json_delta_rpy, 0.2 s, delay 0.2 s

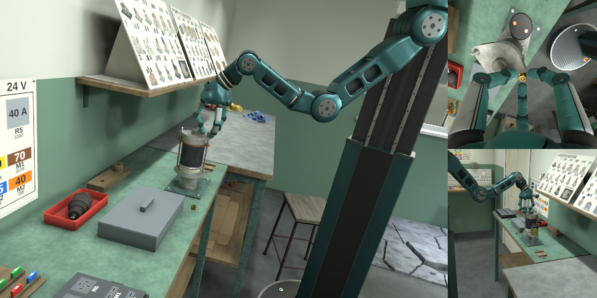R 383 -448 216, 1 -3 -100, -39 92 -3, 24, tips 0 -21 152, 18 10 152, -17 10 152. Base. Camera 1142 63 462, -82 -48 -31, -55 82 18

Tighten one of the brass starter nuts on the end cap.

{"arm": {"position": {"x": -0.5, "y": 0.3, "z": -0.5}}}
